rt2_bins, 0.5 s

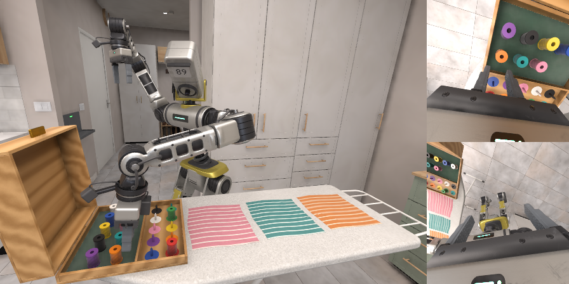R 316 -129 1338, 0 0 -100, 0 -100 0, 110. L 544 330 948, 11 -8 -99, -56 -83 0, 34. Base. Camera 708 748 1310, -72 -64 -26, -67 74 2

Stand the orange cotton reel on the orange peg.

0 128 128 128 128 128 128 0 147 115 114 128 129 128 176 128 128 128
